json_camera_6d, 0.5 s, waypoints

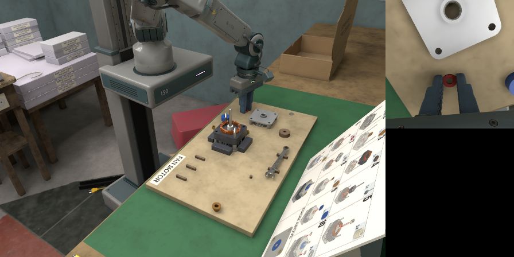R 180 -69 1019, 5 83 55, -77 39 -51, 17. Camera 545, -5 -83 -55
{"arm": {"position": [0.180, -0.069, 1.019], "rotation": [0.637, 0.397, -0.661, -0.769, 0.387, -0.509], "gripper": 0.017}}

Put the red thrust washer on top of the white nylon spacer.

{"arm": {"position": [0.174, -0.073, 0.999], "rotation": [0.631, 0.398, -0.666, -0.774, 0.385, -0.503], "gripper": 0.015}}
